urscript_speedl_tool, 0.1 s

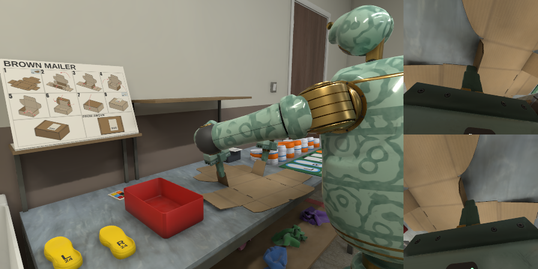R 312 359 1172, -21 97 -14, 81 26 53, 0. L 82 357 1011, 22 96 15, 80 -27 53, 0. Base. Camera 422, 0 17 99, 100 2 0

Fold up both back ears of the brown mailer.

speedl(in_tool([-0.003, -0.033, -0.001, 0.00, 0.00, 0.00]), a=5) # right
rq_move(255) # right
speedl(in_tool([-0.003, 0.022, 0.004, 0.00, 0.00, 0.00]), a=5) # left
rq_move(254) # left
set_base([0.000, 0.000, 0.00])
